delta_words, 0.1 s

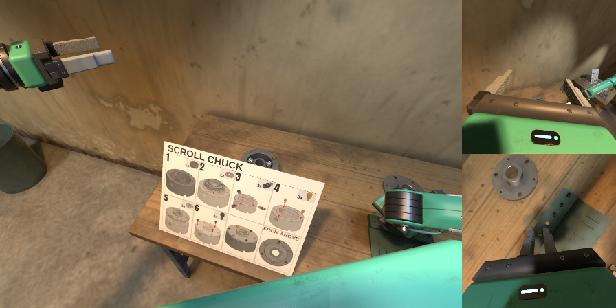R 489 629 272, 47 85 24, 46 0 -89, 19. L -248 183 407, 80 7 60, 60 -14 -79, 110. Base. Camera 691, 0 76 65, 100 0 0

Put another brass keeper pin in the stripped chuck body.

R down 4 away 1 L right 0 tipaway 0 B500500500
